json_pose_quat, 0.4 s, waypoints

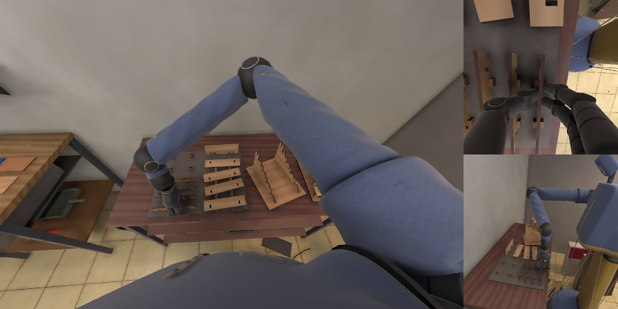R 423 238 43, -4 -1 -100, -100 -2 4, 5, tips 0 -15 177, 15 13 179, -15 12 179. Camera 133 -5 799, 62 -3 -78, -5 -100 0
{"arm": {"position": [0.423, 0.238, 0.043], "rotation": [0.018, 0.714, -0.700, -0.012], "gripper": 0.005, "thumb": [0.000, -0.015, 0.177], "index": [0.015, 0.013, 0.179], "middle": [-0.015, 0.012, 0.179]}}

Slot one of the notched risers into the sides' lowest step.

{"arm": {"position": [0.424, 0.238, 0.049], "gripper": 0.000, "thumb": [0.000, 0.009, 0.165], "index": [0.015, -0.006, 0.170], "middle": [-0.015, -0.008, 0.169]}}
